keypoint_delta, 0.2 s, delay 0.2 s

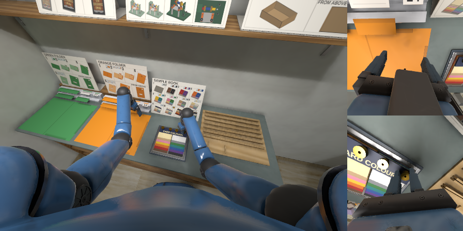R 80 783 415, 0 100 0, 87 0 48, 25. L -305 721 550, 1 100 8, 91 2 -41, 94. Base. Camera 833, 0 81 58, 100 0 0

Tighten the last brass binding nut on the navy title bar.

R500503500495499491504499508 L500501501 B500500500
